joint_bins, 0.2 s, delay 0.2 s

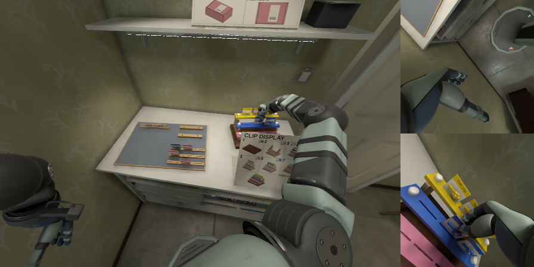R joints 120 59 14 54 16 -16 -53, 543 -654 176, 3 -9 -100, 93 -37 6, 0, tips 13 33 105, 20 43 105, 5 43 106, -8 36 47. L joints 162 23 41 133 70 -51 -32, 265 248 337, -71 44 -55, -62 0 79, 81, tips 13 10 103, 18 -89 104, 3 -90 105, -11 -90 102. Torso joints 825. Base. Head -26 47. Camera 126 -37 718, 61 -29 -73, -43 -90 0

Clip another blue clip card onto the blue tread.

128 128 128 128 128 128 128 0 128 128 128 128 128 128 128 128 128 128 128 128 128 128 128 128 128 128 128 255 128 128 128 128 128 128 128 128 128 128 128 128 128 128 128 128 128 128
